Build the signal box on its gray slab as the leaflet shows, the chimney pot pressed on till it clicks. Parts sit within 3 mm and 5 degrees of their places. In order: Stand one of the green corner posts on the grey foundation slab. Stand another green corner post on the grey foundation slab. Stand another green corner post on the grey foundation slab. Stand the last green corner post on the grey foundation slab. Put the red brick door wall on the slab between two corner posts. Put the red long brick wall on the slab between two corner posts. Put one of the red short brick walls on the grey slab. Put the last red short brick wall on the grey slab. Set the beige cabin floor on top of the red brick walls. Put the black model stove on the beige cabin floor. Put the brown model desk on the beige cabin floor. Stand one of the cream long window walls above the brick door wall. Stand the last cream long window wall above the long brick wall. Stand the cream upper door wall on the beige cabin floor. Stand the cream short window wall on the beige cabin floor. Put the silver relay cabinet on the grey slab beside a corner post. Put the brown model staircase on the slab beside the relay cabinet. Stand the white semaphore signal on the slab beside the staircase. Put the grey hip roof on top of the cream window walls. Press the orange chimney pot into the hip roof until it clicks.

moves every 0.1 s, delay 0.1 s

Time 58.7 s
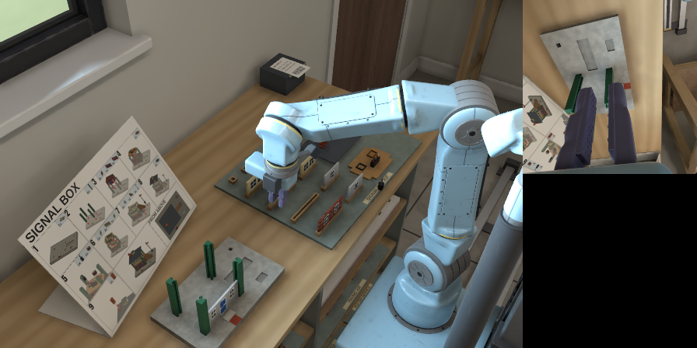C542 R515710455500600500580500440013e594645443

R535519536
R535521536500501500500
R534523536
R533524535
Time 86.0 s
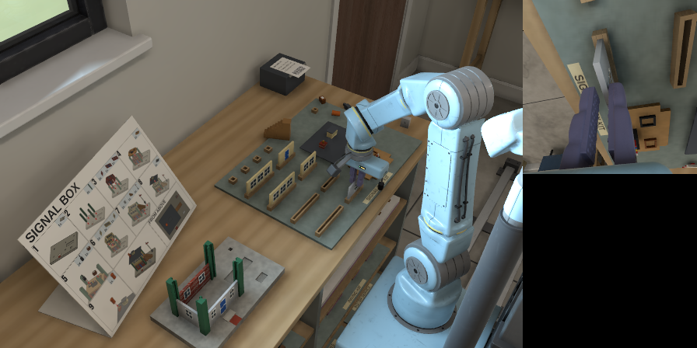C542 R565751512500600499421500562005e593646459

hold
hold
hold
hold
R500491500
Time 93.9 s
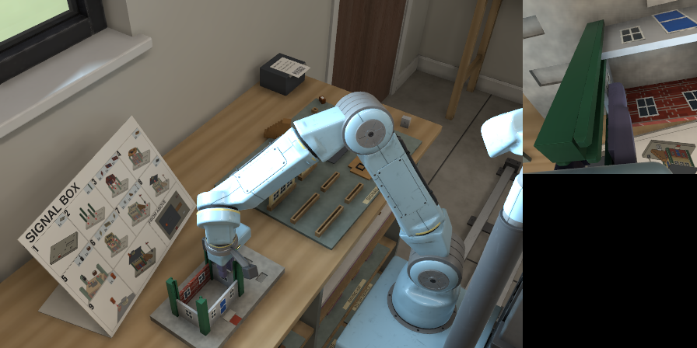C542 R482749439501600501441501420013e550659458

R501490501
R504480504500499500507
R515478515500494500500
R527483528500488500500
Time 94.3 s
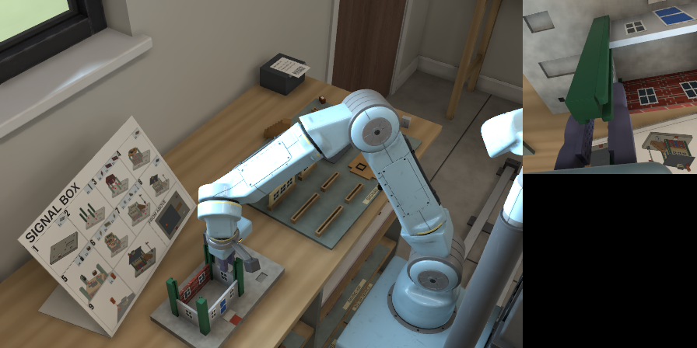C542 R484744440501600501442501418016e553658458

R535491536500485500500
R537499538500484500500
R538503540500483500500
R540502540500483500500
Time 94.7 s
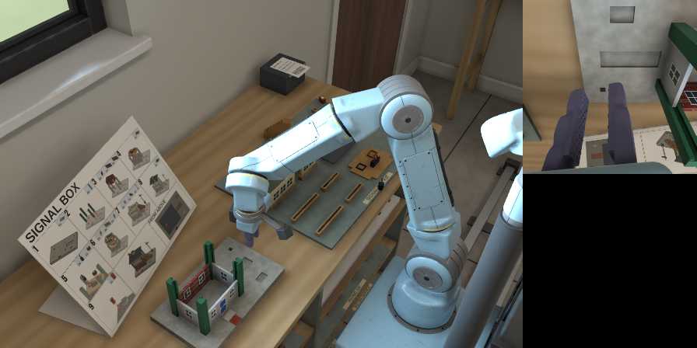C542 R501741458501600500465501406020e572650460

R539502539500483500500
R539502539500483500500
R539502540500483500500
R538502539501484500500
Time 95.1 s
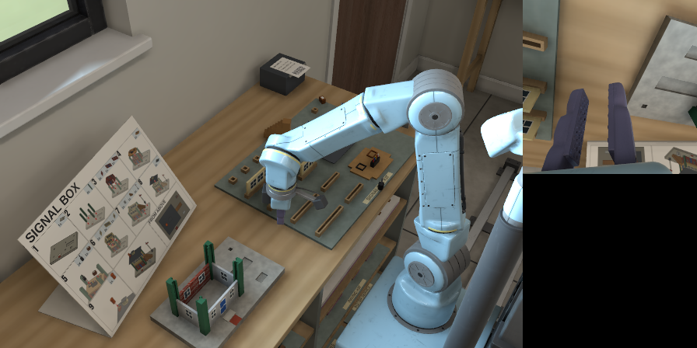C542 R519742475500600500490500400020e584647456

R538503540501483499500
R539502540500483499500
R540502540500483500500
R540502540501483500500
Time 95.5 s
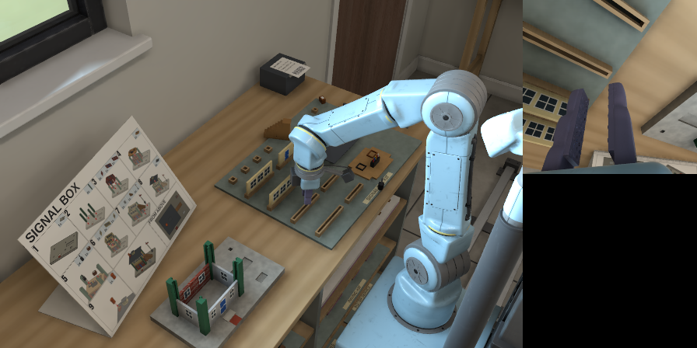C542 R536743492500600500515500401020e591646454

R539503540501483500500
R539503541500483500500
R540502540500483500500
R539502539500483499500
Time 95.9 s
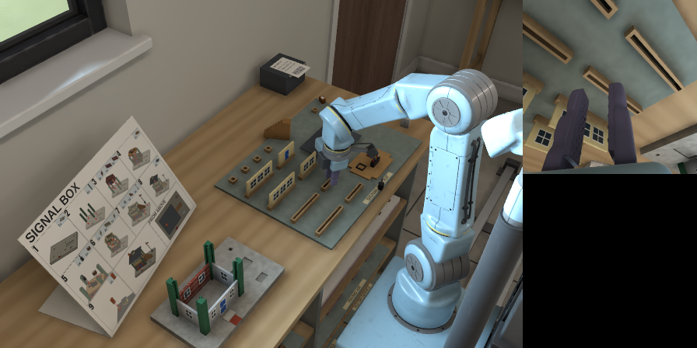C542 R551744506500600500536500407020e593646455

R539502539500483499500
R539503540500483500500
R539503539501483500500
R539503540501483500500
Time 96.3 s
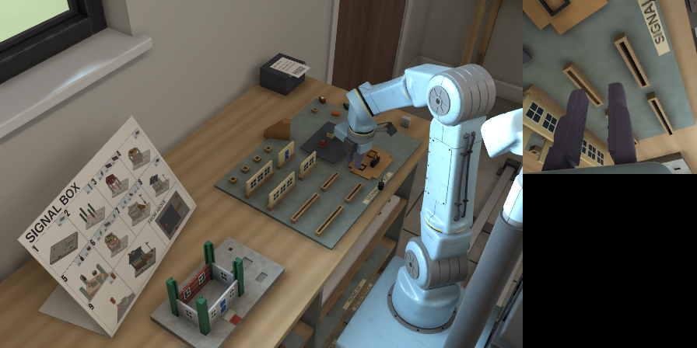C542 R571745526500600500562500421020e595647464

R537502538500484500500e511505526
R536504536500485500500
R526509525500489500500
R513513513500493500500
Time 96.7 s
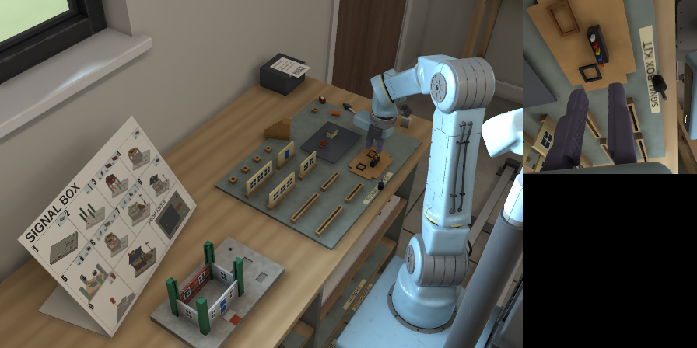C542 R585747539499600500576500435020e599649473

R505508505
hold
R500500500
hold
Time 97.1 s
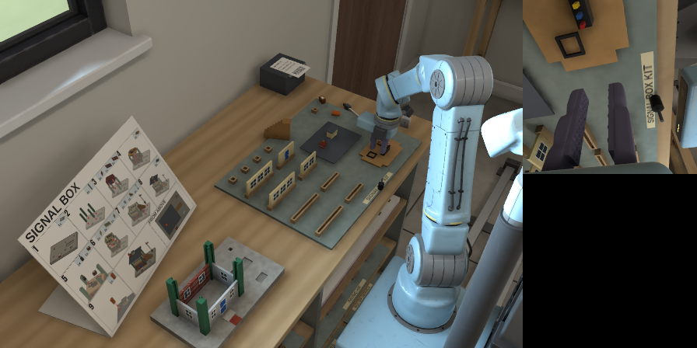C542 R587749541499600499579500438020e600650477

hold
R505498507
R511496516
R517494525
R520494529500499499500
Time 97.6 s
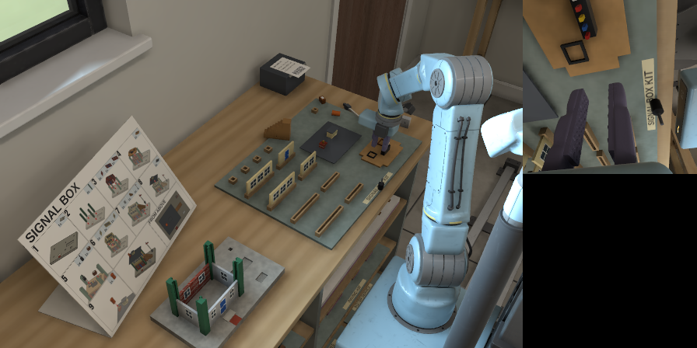C542 R590748546499600499578500438020e602652481

R517501523
R509508513
R504507506501500500500
hold
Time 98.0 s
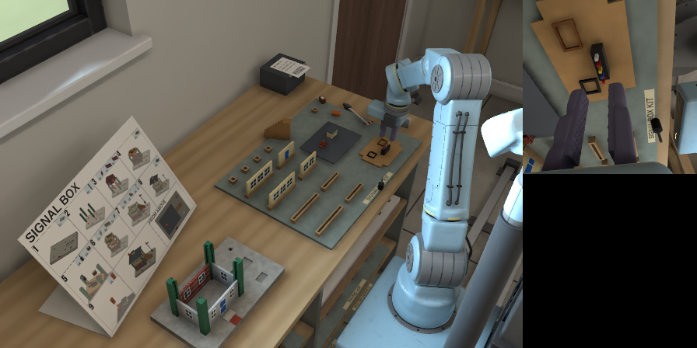C542 R596749554500600499579499439020e604654487

hold
hold
R499506500
R500513500
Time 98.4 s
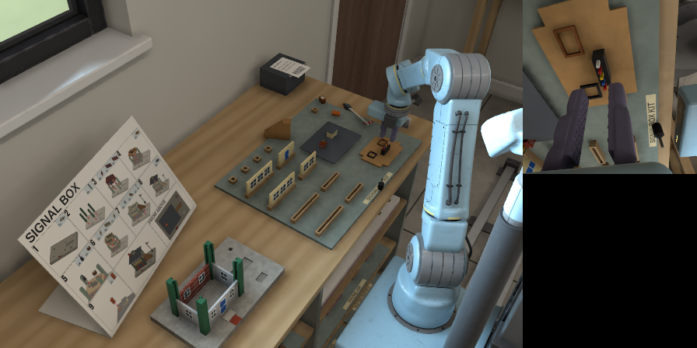C542 R596750554500600500579500439020e604654487

R500518500
R500519499
R500517499
R500514500
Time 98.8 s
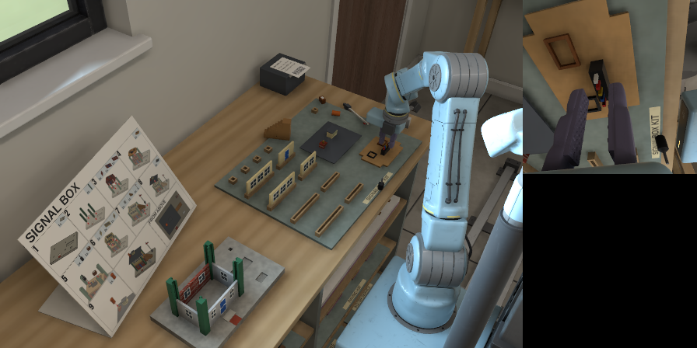C542 R596758554500600500579500439020e604656491

R499508501
R498503501
hold
hold
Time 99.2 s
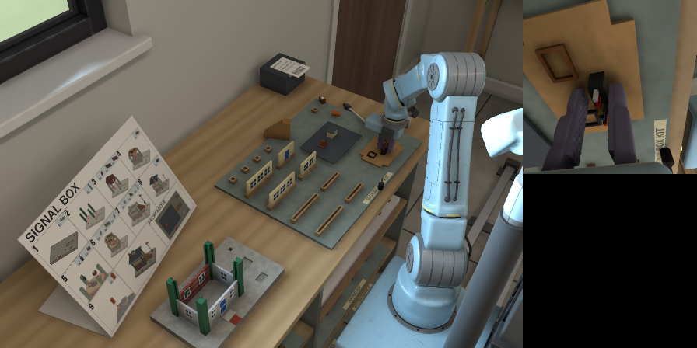C542 R596760554500600500579500439020e604657493

R500500501500500500487
hold
R500500500
hold
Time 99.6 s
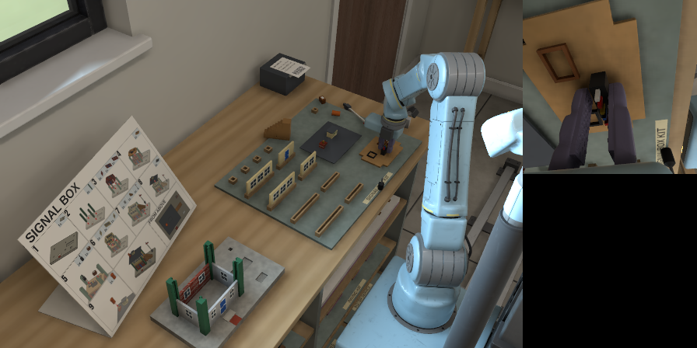C542 R596760555500600500579500439012e604657493

hold
hold
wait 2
R499489499
R496479495
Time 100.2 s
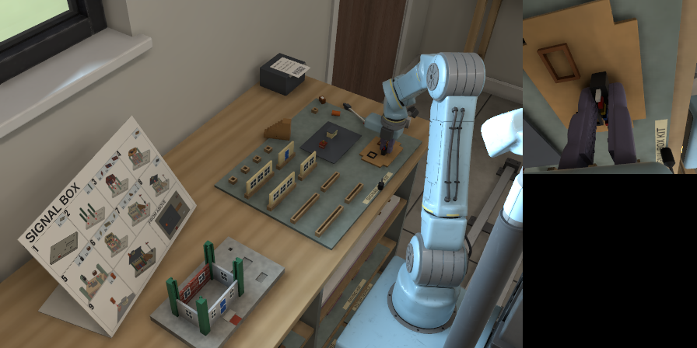C542 R596760554500600500579500439011e604657492

R486474484
R475476473
R467481464
R464486460
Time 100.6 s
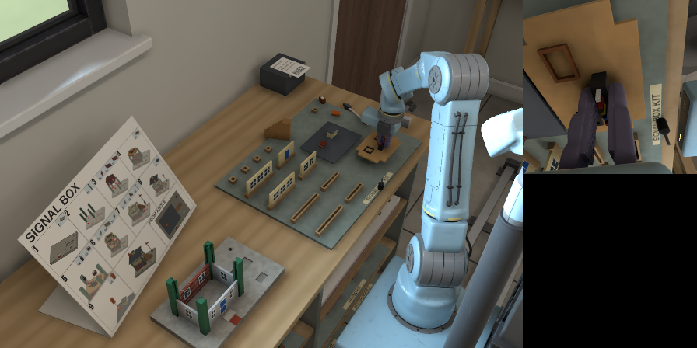C542 R588749546500600500579500439011e600651479

R464489460
R464489460
R463489459500499500500
R464489460
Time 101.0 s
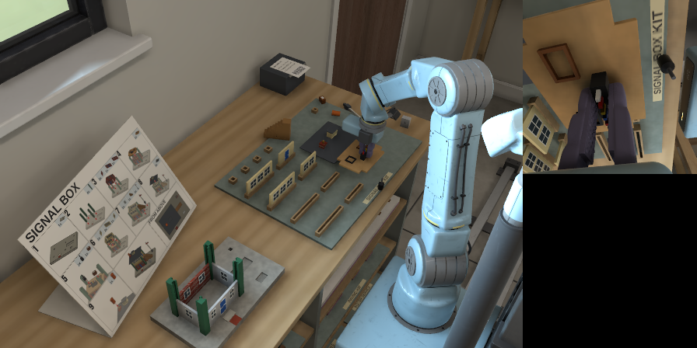C542 R574745531500600500579500439011e597648468

R463488460
R463488459
R463489459
R464489459
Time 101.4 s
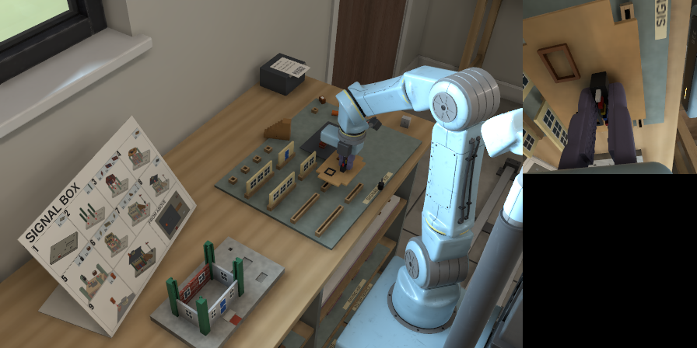C542 R556740511501600501579500439011e595646453

R464489460
R464489460
R464489460
R464488460500499501500
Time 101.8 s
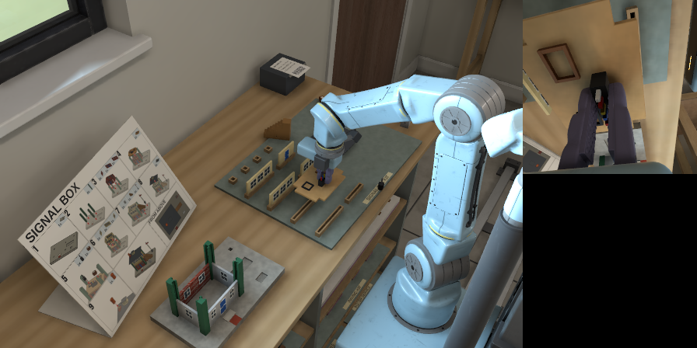C542 R541735496501600501579500439011e594645448

R464488460
R463489459
R463489460499500500500
R464489460
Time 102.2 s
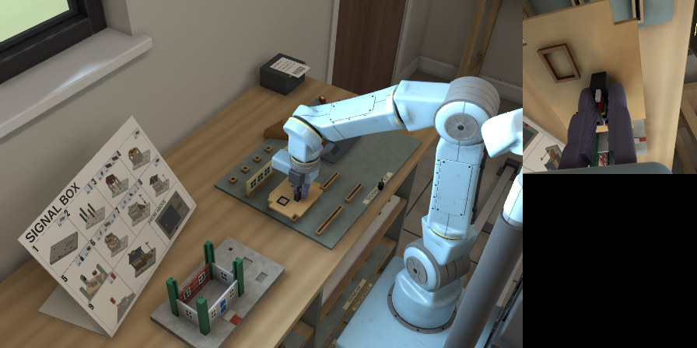C542 R523730476500600501580500440011e591645449

R464489460
R464489460
R464489460e475506519
R464489459
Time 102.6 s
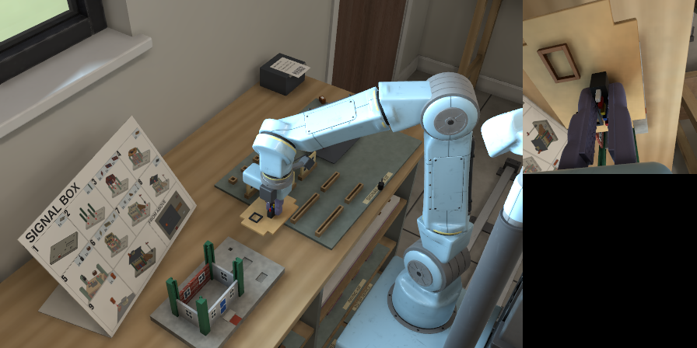C542 R507725459501600501580500440011e582647455

R464489460
R464490459
R464490459
R464492460
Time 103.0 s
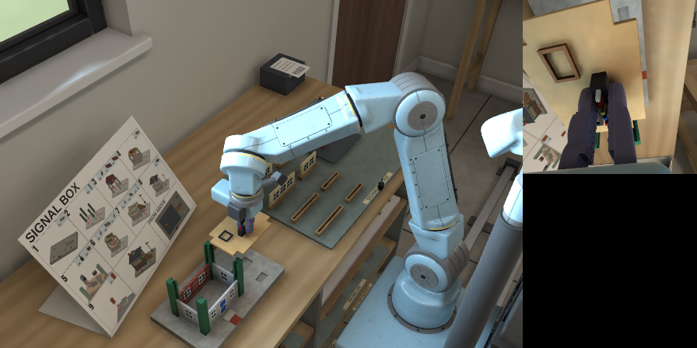C542 R491720442501600501580500440011e566652460

R466502462
R471514468
R482521480
R492520492
